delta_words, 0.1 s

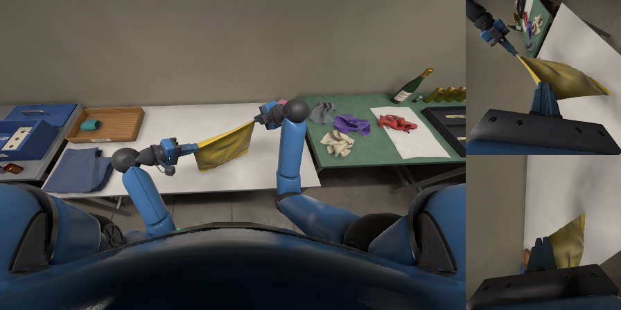R 111 506 476, -35 74 57, 39 67 -63, 2. L -149 510 325, 73 47 49, -39 88 -26, 2. Base. Head 0 60. Camera 861, 0 87 50, 100 0 0

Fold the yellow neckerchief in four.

R right 0 open 2 L right 0 close 1 B500500500
